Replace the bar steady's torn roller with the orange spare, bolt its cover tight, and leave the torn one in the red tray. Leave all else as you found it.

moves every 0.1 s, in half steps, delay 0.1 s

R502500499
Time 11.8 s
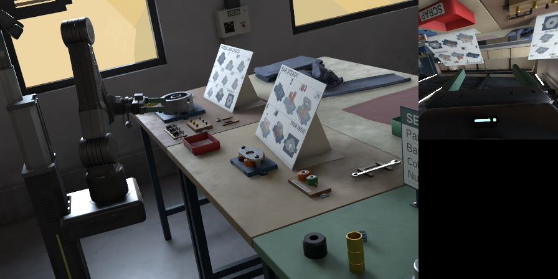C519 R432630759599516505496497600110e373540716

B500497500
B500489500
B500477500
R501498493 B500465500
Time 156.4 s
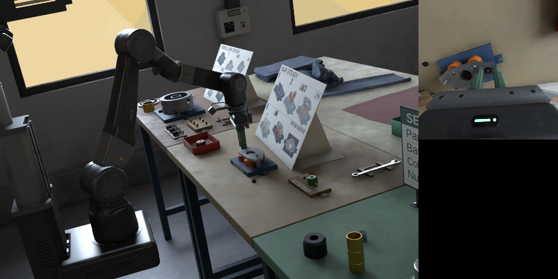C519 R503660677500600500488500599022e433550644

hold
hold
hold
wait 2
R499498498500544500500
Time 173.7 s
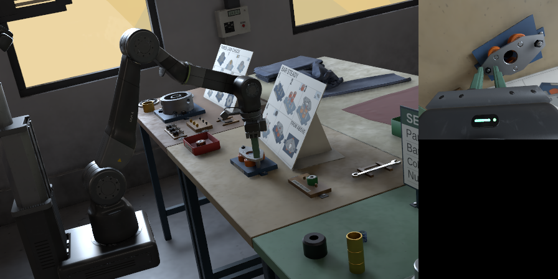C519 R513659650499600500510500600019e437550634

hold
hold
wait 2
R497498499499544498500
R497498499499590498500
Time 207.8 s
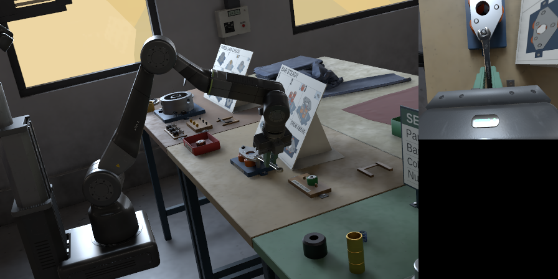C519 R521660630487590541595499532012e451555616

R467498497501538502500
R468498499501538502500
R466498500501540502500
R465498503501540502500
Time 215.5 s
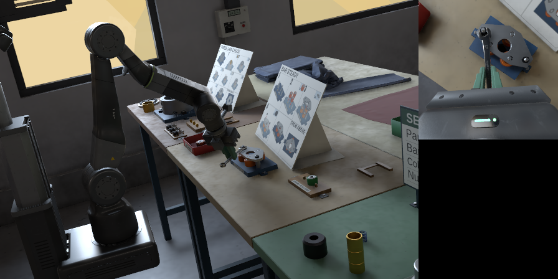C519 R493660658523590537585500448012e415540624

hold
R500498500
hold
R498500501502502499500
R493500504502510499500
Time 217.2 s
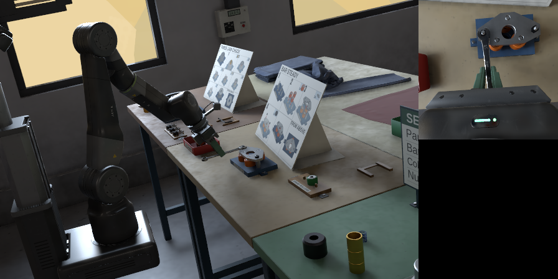C519 R484660670542590512531499405012e407540629

R494500532503540501500
R496500531503540501500
R499500532502540499500
R502500533502540499500
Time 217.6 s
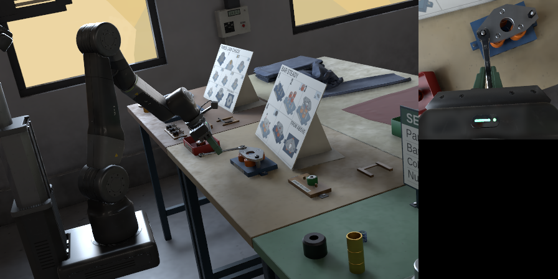C519 R482660676544590498499499400013e409541637

R504500534503540501500
R506500533504540500500
R509500534504540498500
R512500535504542498500
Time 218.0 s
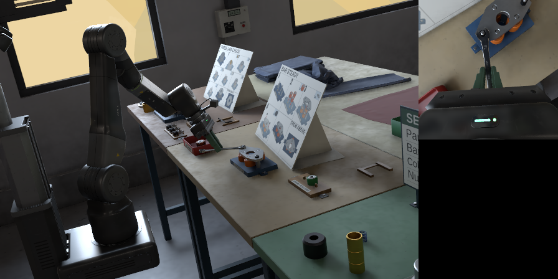C519 R483660682542590486471499404013e412544645

R514500535502542499500
R518500534502542499500
R520500533504542498500
R521500532504542498500
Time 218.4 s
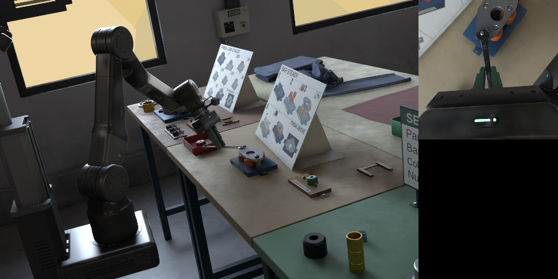C519 R484660687537590476448498415013e415547651

R525502530504542498500
R527502529504542498500
R530502527504542498500
R532500526503542496500
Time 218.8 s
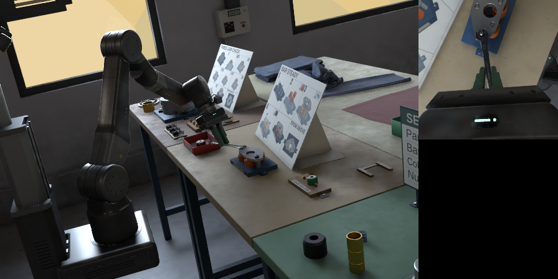C519 R488660692527590465423498436013e422553661

R534500525503540496500
R536500522503540496500
R537500519503540496500
R535500515503536496500
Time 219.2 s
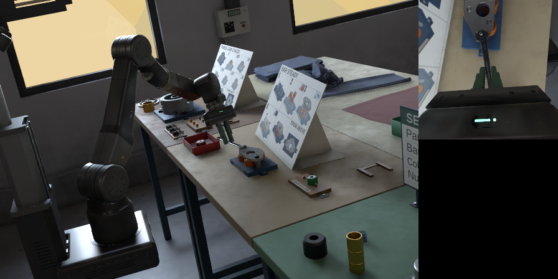C519 R492660695517590459410498457014e427558665

R532500513504528495500
R525500509504518495500
hold
hold
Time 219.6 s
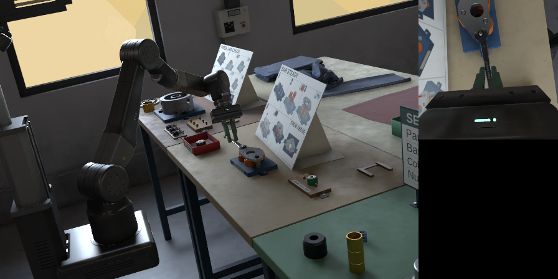C519 R495660697509589456403498476014e432562668

hold
hold
R510500502503492496500
R504500500503484496500
R496500497504482498500
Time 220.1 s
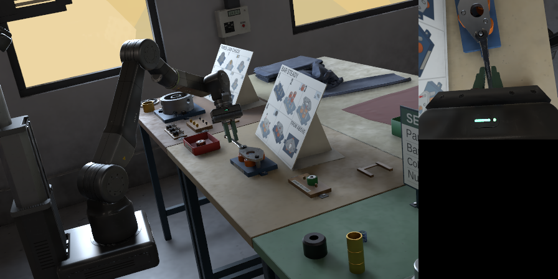C519 R496660697511589457404499473013e431561668

R493500495502482499500
R490500498
R489498506
R488498511
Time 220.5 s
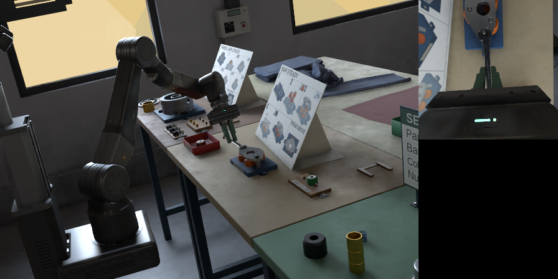C519 R495660697517590459407500462012e429559666

R488498511500498500500
R489498508
R490498507
R493498504
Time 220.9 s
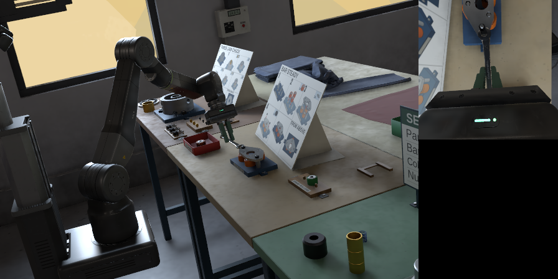C519 R492660700517590459408500461012e427559668

hold
hold
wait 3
R498496496
hold
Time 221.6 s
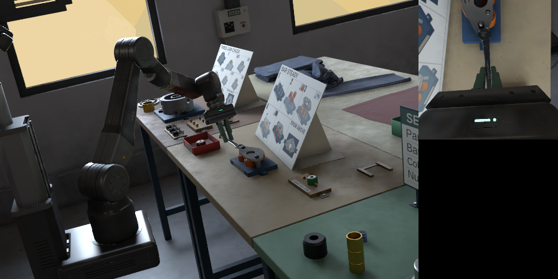C519 R491660700517590459408500461012e427559668

hold
hold
R499486498
R500470496
R504450482501496502500
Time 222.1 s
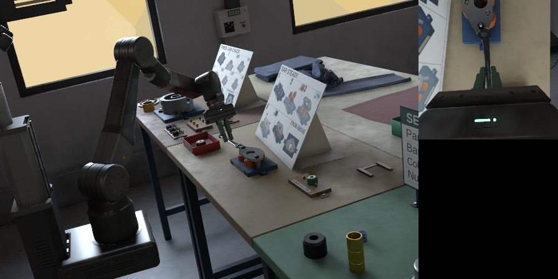C519 R492658700517590459408500461012e426558667

R512440462502490504500
R522450434505482504500
R528468411505476504500
R533484399503474505500
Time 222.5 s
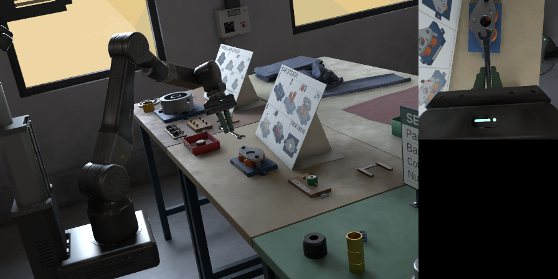C519 R494649693518591462411499454012e424553658

R534492398502474504500
R538496401504472503500
R541498402504470503500
R546498403502470504500
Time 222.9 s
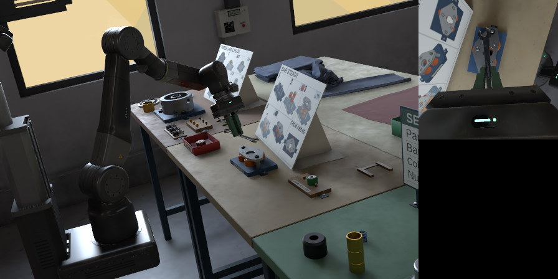C519 R502647671522593469422498437012e423547645

R550498406502470504500
R556498409503470501500
R561498414503468501500
R566496420503466501500
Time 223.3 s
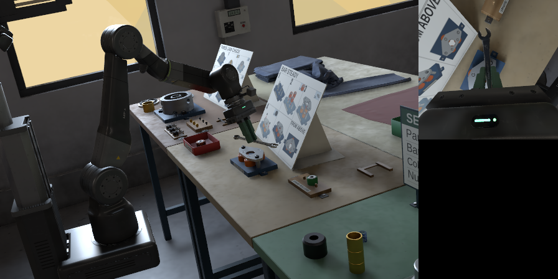C519 R513647651526594477438498421012e425545635

R573498423502466499500
R578498429501468497500
R581498435499468498500
R586498441499468498500
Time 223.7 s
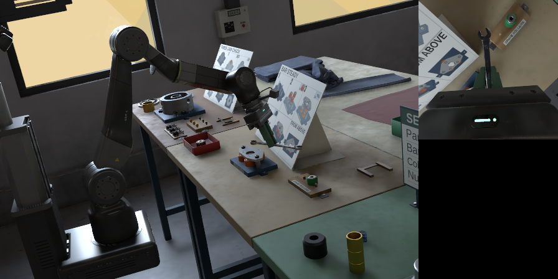C519 R529647635530594486460499408012e432546629

R589498446501466497500
R593498453500466496500
R596496459500468496500
R597498465499470494500
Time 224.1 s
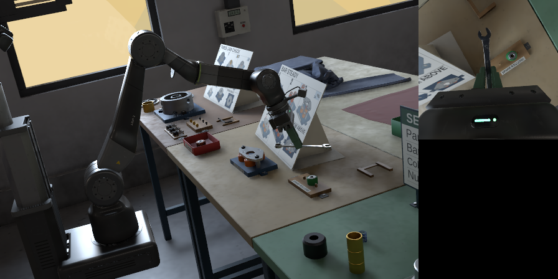C519 R551647622534594495487500401012e449554624

R600498470499470494500
R601498476499470494500
R602498483499472494500
R601504485498472492500
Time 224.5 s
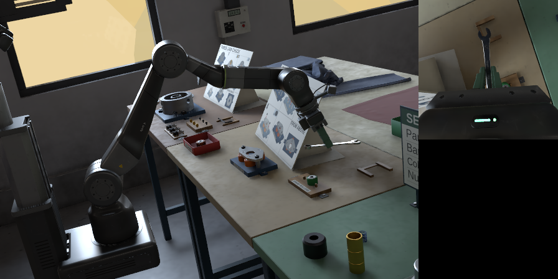C519 R570647617537593502506499400012e461563621

R599514486498472492500
R588532487500476491500
R572550491501482493500
R546566494499488494500
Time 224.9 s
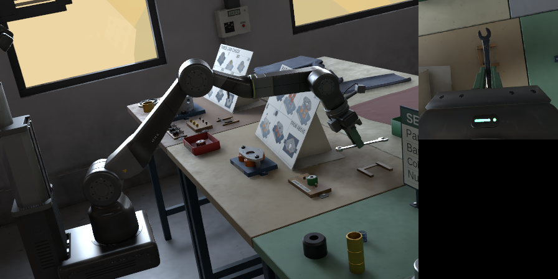C519 R594652613541591510528498404012e480584618

R526574498498492496500
R510566502
R503552501
R496534502
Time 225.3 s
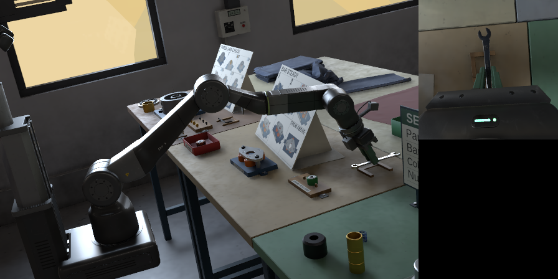C519 R599667613542590511532497405012e485592618

R496520500502500499514
R496510502
hold
hold
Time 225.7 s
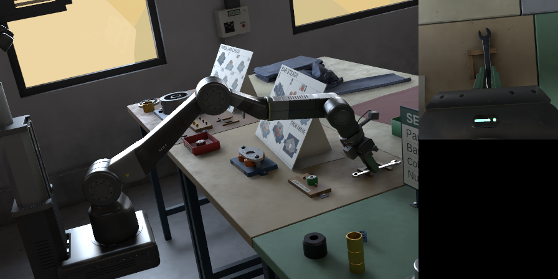C519 R599671613543590512532497405016e485592617

hold
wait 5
R496498502
hold
hold
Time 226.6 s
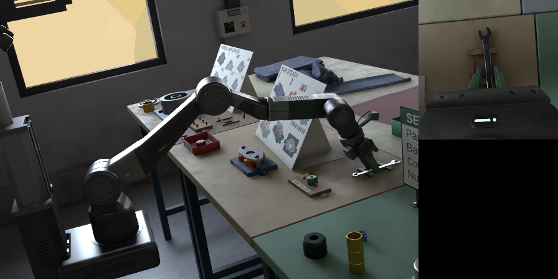C519 R599672613542590512532497405026e485593618

R498496501
hold
R498496501
R498486501
R496470502500500500540
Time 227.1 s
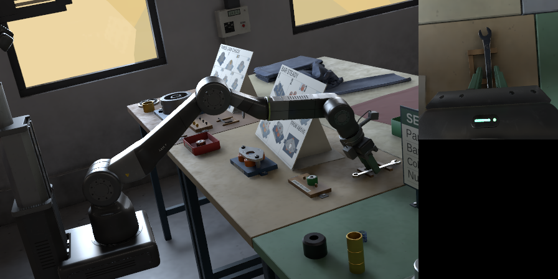C519 R599671613542590512532497405026e485592618

R494444501500500500540
R487422500500500500540
R468408499499500498540
R448410500500500500540
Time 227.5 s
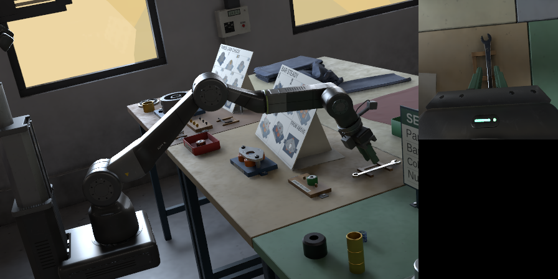C519 R598661613542590512532497405027e483588618

R442416501500500500531
R446428501
R461448503
R476466501
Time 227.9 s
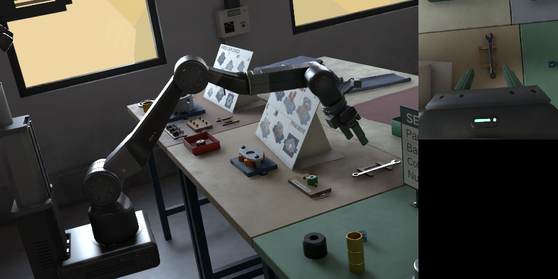C519 R587643613543590512532497405074e471573617

R487486500
hold
hold
hold
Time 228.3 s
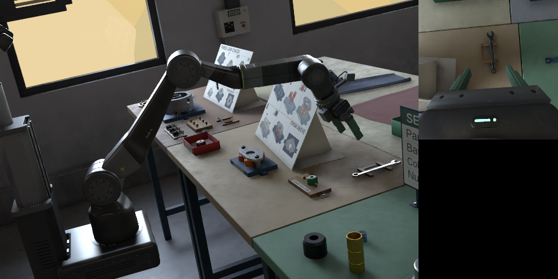C519 R584639613542590512532497405080e468569617

hold
R498496501
hold
R498498501
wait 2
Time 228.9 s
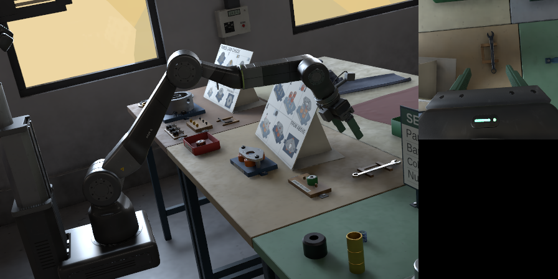C519 R584639613542590512532497405080e468569617

hold
hold
hold
hold
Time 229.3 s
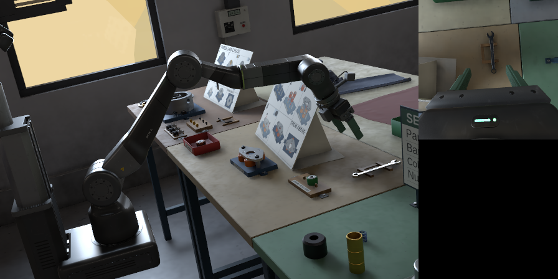C519 R584639613542590512532497405080e468569617

hold
hold
hold
hold
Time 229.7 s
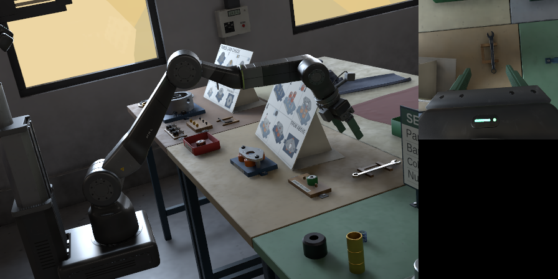C519 R584639613542590512532497405080e468569617

done
